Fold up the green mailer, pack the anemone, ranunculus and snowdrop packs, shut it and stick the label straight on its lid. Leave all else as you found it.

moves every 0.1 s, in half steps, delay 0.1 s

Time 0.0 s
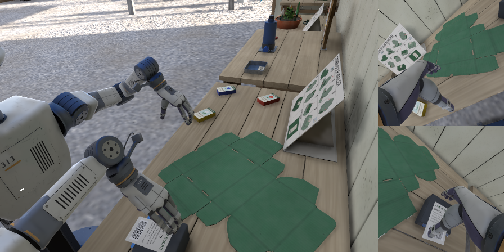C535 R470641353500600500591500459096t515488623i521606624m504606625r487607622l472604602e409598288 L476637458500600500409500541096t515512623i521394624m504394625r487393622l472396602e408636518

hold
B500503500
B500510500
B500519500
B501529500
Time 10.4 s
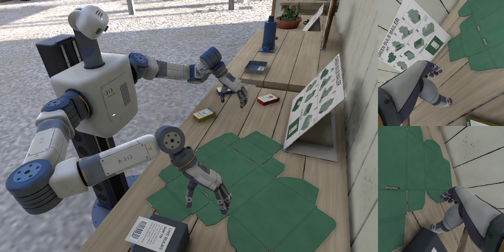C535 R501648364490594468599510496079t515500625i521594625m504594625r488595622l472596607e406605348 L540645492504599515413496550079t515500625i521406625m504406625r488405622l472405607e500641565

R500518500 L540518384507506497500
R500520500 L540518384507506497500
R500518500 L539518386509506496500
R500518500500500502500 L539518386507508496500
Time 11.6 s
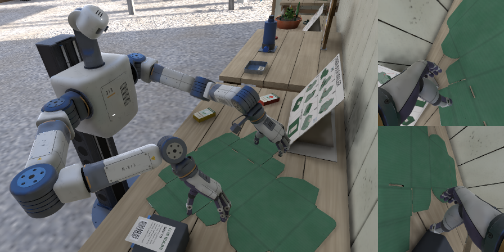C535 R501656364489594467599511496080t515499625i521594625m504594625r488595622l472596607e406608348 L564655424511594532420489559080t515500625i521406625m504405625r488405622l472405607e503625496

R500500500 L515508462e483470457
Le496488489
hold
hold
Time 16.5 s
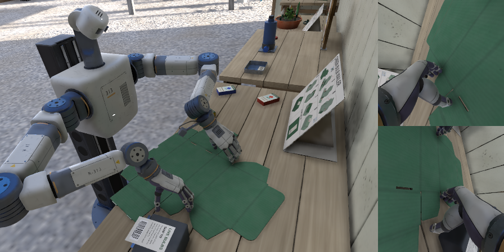C535 R473667378497594466598509517080t515499625i521594625m504594625r488595622l472596607e382612345 L518667441520594527437491577079t515500625i521407625m504405625r488405622l472405607e513611527

R470504522501492502500 L434504561501518502500
R475504527501494504500 L442504564501518502500i501502500
R481504528499494504500i501498500 L449504562502516500500e499492555
R487504530500494502500i501499500 L456502555502514500500i501502500e496492544
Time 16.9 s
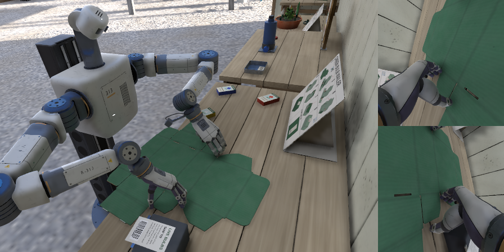C535 R469667383498594466597510521079t515499625i520592625m504594625r488595622l472596607e379612345 L507667452523594524447491584080t515500625i521406625m504405625r488405622l472405607e513611539

R489504528500494502500 L464502547501512502500
R491504522i502500500 L473502537503510503500
R492504517i502501501 L479502528i500502501
R495504511501498502500 L488502518502504500500
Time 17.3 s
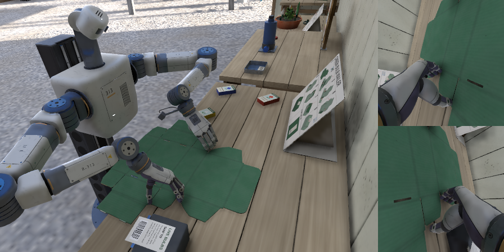C535 R467667387499594465597509523079t515499625i520592625m504594625r488595622l472596607e380612345 L501667460525594523453491588080t515500625i521405625m504405625r488405622l472405607e513610545

Ri502501500
Ri502501500 L500504502
Ri502502500
Ri502502500
R498504501 L500502500
R498500501 L500498500
R500492502i502502499e502484499 L500490500i501503501e500486498
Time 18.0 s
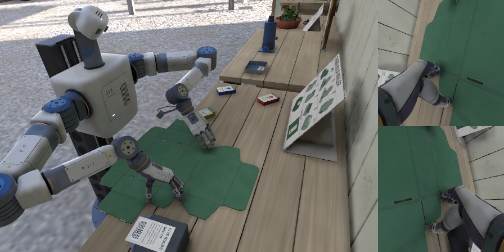C535 R467667388499594466597509524080t515499625i521593626m504594625r488595622l472596607e380612345 L500667461525594523454491588080t515500625i521405625m504405625r488405622l472405607e513611546

R500482500i502502499e504472499 L502480500e498476500
R500470500i500501500e502464500 L502470500i500501500e500466498
R500462500i499500500e500462500 L500462500i500499499e500462498
R500454500e500456500 L500454498i500498499e500454498
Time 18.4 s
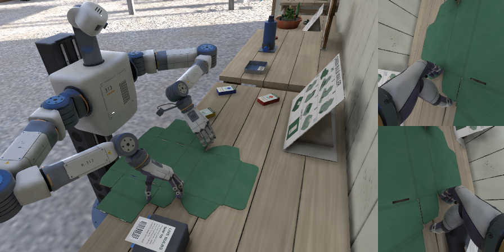C535 R467663388499594466596510524081t515499625i522596625m504594625r488595622l472596607e380606345 L500663461525594524454490588078t515500625i521408626m504405625r488405622l472405607e513604546

R500446500i499499500e500450500 L500446498e500448500
R500440500e500446500 L500440500e500444500
R500442500e500448500 L500442500e500446500
R500450500e500452500 L500450500e500452500
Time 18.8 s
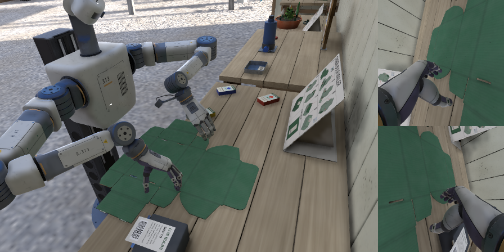C535 R467652388499594466596510524080t515499625i521595625m504594625r488595622l472596607e380595345 L500651461525594524454490588079t515500625i521406625m504405625r488405622l472405607e513594546

R500456500e500456500 L500456500e500456500
R500458500e500456500 L500458500e500458500
R500456500e500456500 L500456500e500456500
R500458500e500456500 L500458500e500456500
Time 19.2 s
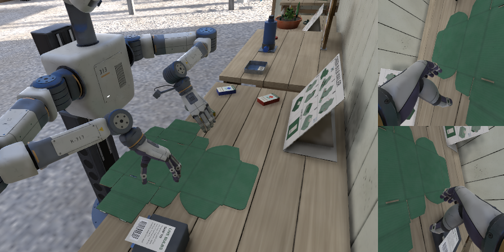C535 R467642388499594466596510524080t515499625i521595625m504594625r488595622l472596607e380586345 L500642461525594523454490588079t515500625i521406625m504405625r488405622l472405607e513585546

R500456500e500454500 L500454500e500454500
R500454500e500452500 L500454500e500454500
R500450500e500450500 L500450500e500452500
R500450500e500450500 L500452500e500450500
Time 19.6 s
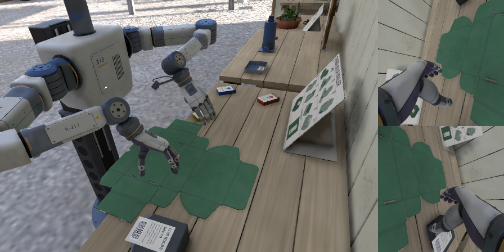C535 R467633388499594466596510524080t515499625i521595625m504594625r488595622l472596607e380577345 L500633461525594523454490588079t515500625i521406625m504405625r488405622l472405607e513575546

R500450500e500450500 L500450500e500450500
R500450500e500450500 L500450500e500450500
R500452500e500452500 L500450500e500450500
R500452500e500452500 L500452500e500452500
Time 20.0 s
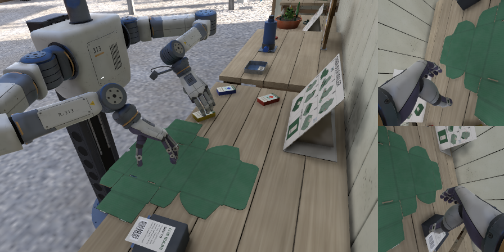C535 R467623388499594466596510524080t515499625i521595625m504594625r488595622l472596607e380567345 L500623461525594523454490588079t515500625i521406625m504405625r488405622l472405607e513565546

R500452500e500452500 L500454500e500452500
R500454500e500452500 L500454500e500454500
R500454500e500452500 L500452500e500452500
R500452500e500452500 L500452500e500452500
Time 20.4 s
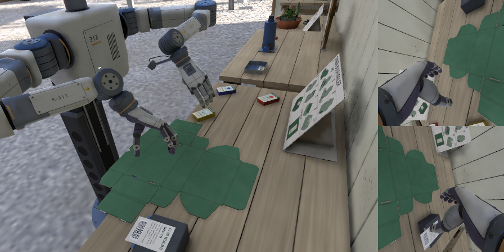C535 R467614388499594466596510524080t515499625i521595625m504594625r488595622l472596607e380557345 L500613461525594523454490588079t515500625i521406625m504405625r488405622l472405607e513556546

R500452500e500454500 L500454500e500452500
R500456500e500454500 L500456500e500454500
R500456500e500454500 L500454500e500454500
R500454500e500454500 L500454500e500454500
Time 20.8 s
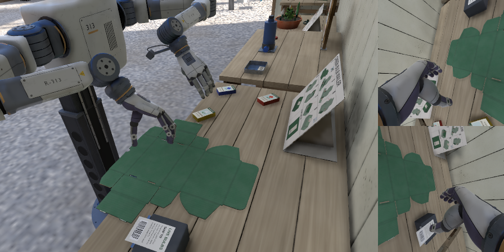C535 R466604388499594466596510524080t515499625i521595625m504594625r488595622l472596607e380548345 L500604461525594523454490588079t515500625i521406625m504405625r488405622l472405607e513546546

R500454500e500454500 L500456500e500456500
R500462500e500458500 L500464500e500460500
R500472500e500464500 L500472500e500466500
R500482500e500476500 L500482500e500480500
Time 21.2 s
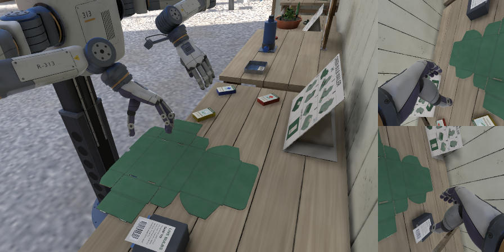C535 R466596388499594466596510524080t515499625i521595625m504594625r488595622l472596607e380539345 L500596461525594523454490588079t515500625i521406625m504405625r488405622l472405607e513538546

L500492500e500492500
hold
hold
hold
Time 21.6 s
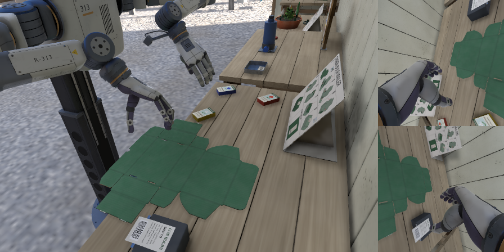C535 R467595388499594466596510524080t515499625i521595625m504594625r488595622l472596607e380538345 L500594461525594524454490588079t515500625i521406625m504405625r488405622l472405607e513537546

R487540520503498495500t500503500i500495500m500497500r500497500l501497501 L485530494499512506500
R472586539509496490500t500511500i500487500m500488500r500488500l501489502 L470562489498524510500
R461620554512496484500t500511500i500487500m500488500 L458588486497534514500
R459630560512496482500t500510500i500488500m500488500r500488500l500492501 L455594483495536513500e494550507
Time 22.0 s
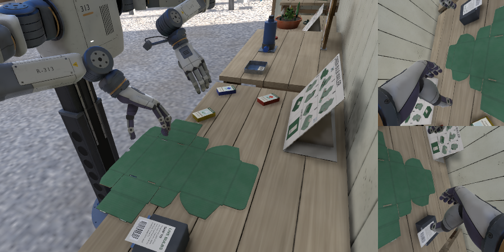C535 R463608394505595470596503526061t515508625i521583625m504585625r488585622l473586609e378544346 L495604459522596519466489594079t515500625i521406625m504405625r488405622l472405607e512544547

R456636566514494483500t500509500i500495500m500495500r500495500l500494500 L452600485494538515500
R456636566515494481500t500503500i500496500m500495500r500495500e497568514 L453600483494538515500
R456636564513494480500t500502500r500497500 L451602482496540516500
R452632563513494480500t500501500m500499500 L451602482496540516500
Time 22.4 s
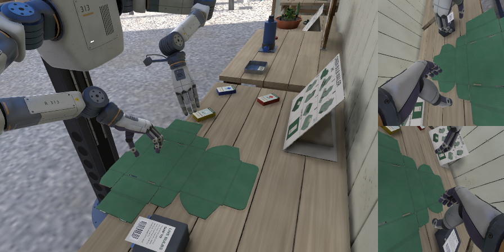C535 R454636407517596480595489529048t515514625i521577625m504578625r488579622l473580609e377558349 L485625455516598511493490599079t515500625i521406625m504405625r488405622l472405607e510554547

R438604555518494477500t501512498i500493499m500497499 L453598483494538515500
R417574548520494474500t500504500i500498500m500498500 L455596483494536515500e494534474
R402548543521492472500t500499500i500501500m499500500 L455594483494536515500e495528462
R398534540521492470500m500501500 L457590484496534516500
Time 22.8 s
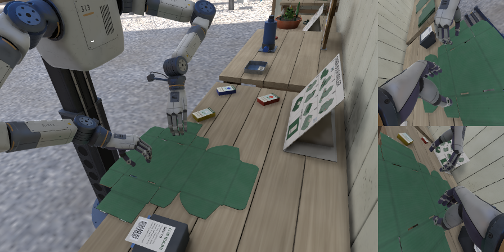C535 R440653418533594493590470530041t515519624i521574625m504576625r488578622l473580609e367568354 L476644451508600505520493598079t515500625i521406625m504405625r488405622l472405607e509562541

R397530537521492470500t500497500e455512516 L460590485497532514500
R394530539524492469500i500501500e471522518 L468590486495528511500
R394530541526490469500e483534521 L479580491496518507500
R393530543526490469500 L491566496
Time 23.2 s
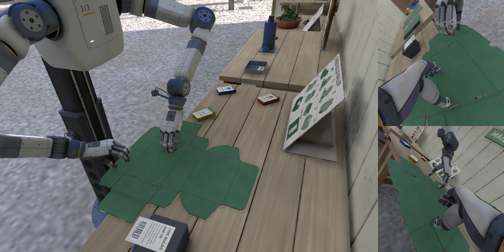C535 R419659426552585510580448529045t515517624i521576625m504577625r488578622l473580609e359572357 L469662448501600502539498592079t515500625i521406625m504405625r488405622l472405607e508567530

R421540547520492474500 L496548501
R463558551515494479500 L501532506500500500500
R513556542509496488500 L504522507
R547538529 L506524510
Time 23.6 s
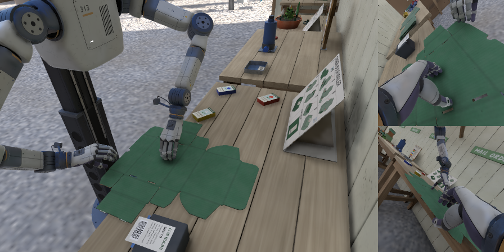C535 R410668436563574522570433525045t515516624i521577625m504577625r488578622l473580609e361586366 L468668448500600500540500592079t515500625i522406625m504406624r488405622l472405607e506570529

R556514513 L506526512i499500500
R548502505
R533482501499502504500 Lt500500499i499499500
R520462501498504510500 Lm500500502
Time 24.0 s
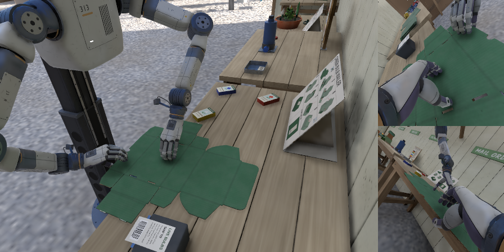C535 R418669438563575522570433525046t516516624i521577625m504577625r488578622l473580609e364589366 L468668448500600500540500592080t515501625i521406625m504406624r488405622l472405607e506570529

R519444496494508515500
R527436492493512521500t499503500
R536438486495514523500t499505500
R547444482494514525500t498507500 Lm500501503
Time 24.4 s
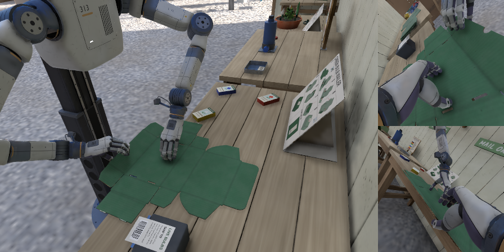C535 R422658436554583514580444522050t516512625i521577625m504577625r488578622l473580609e361580361 L468668448500600499540501592080t515501624i521405625m504405624r488405622l472405607e506570529

R554454478495514523500t498508499e509470479 Lt500500501
R559464475495514523500t499509499
R566478472496514524500t499510499 L506526510
R568492471496512524500t498510499
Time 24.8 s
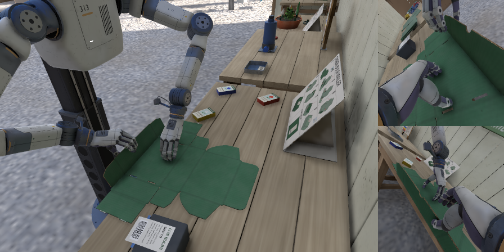C535 R432652432541591507590459515049t516513625i521577625m504577625r488578622l473580609e363576358 L468668448500600499540501592080t515501625i521405625m504406625r488405622l472405607e506570530

R569506469497512522500t498511499 Li500501500
R567518468497512522500t498511499
R558522472498508516500t499511499 Lt499500500
R544524478498506510500t499511499 Lm500499502
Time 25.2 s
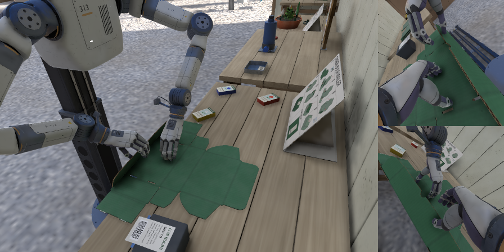C535 R443654427528596503596472509045t515516624i521577625m504577625r488578622l473580609e370577357 L468668448500600499540501592080t515501625i521406625m504406625r488405622l472405607e506570529

R526520486e523506499
hold
R491496502499498496500
R468482513500494490500t498506499
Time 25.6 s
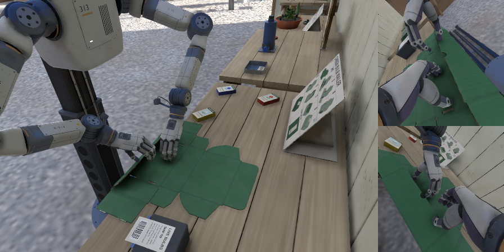C535 R445655426527596502596473508041t515521624i521577625m504577625r488578622l473580609e372578357 L468668448500600499540501592080t515501625i521406625m504406625r488405622l472405607e506570530

R456466514501492488500
R455454510501488488500t499501499
R474450496499490494500t499500500
R495450485499494504500t500498500
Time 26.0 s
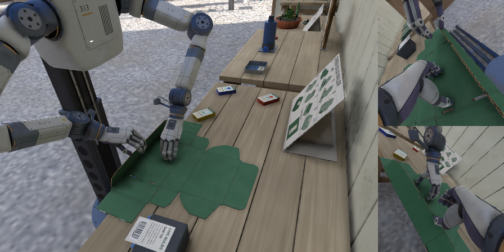C535 R437646428533594504593466515039t514523623i521577625m504577625r488578622l473580609e365572355 L468668448500600499540501592080t515501625i521406625m504406625r488405622l472405607e506570530

R510464484t501496501
R508484492501498504500t501495500 Lt498500499
Rt501496500
hold
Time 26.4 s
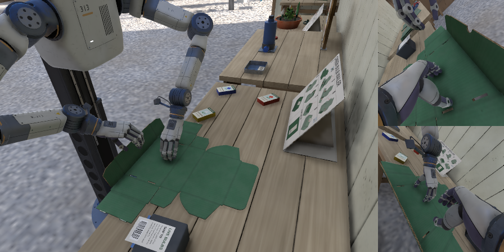C535 R438641426531595505594469516043t515518624i521577625m504577625r488578622l473580609e364567354 L468668448500600499540501592080t515501624i521406625m504406625r488405622l472405607e506571530

Lm499499503
hold
hold
R505502497
R507502496 Lt498499501
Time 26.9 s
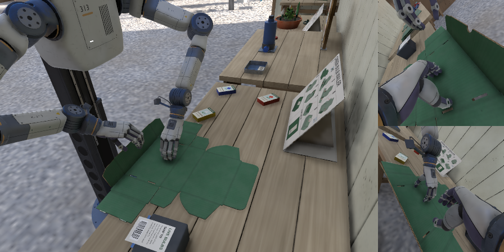C535 R438641426531595505594469516044t515517624i521577625m504577625r488578622l473580609e364567354 L468668448500600498540502592080t515501624i521406625m504406626r488405622l472405607e506571530

hold
R505502497
hold
hold
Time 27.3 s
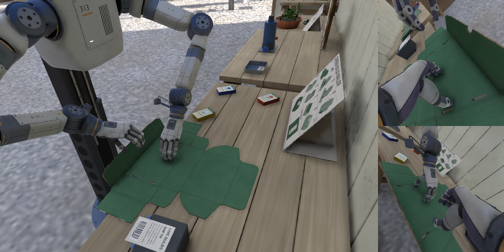C535 R438641426531595505594469516044t515517624i521577625m504577625r488578622l473580609e364567354 L468668448500600498540502592080t515501625i521406625m504406626r488405622l472405607e506571530

Lm499498501
Re488504506
Re475508511
Re466512515 Lt498500500
Re465512517
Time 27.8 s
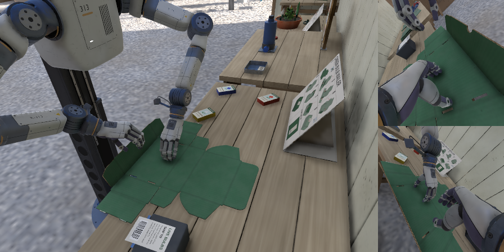C535 R438641426531595505594469516044t515517624i521577625m504577625r488578622l473580609e360569355 L468668448500600499540501592080t515500625i521406625m504406625r488405622l472405607e506570530

Re465512517
Re467512519
Re466514521
Re464514522
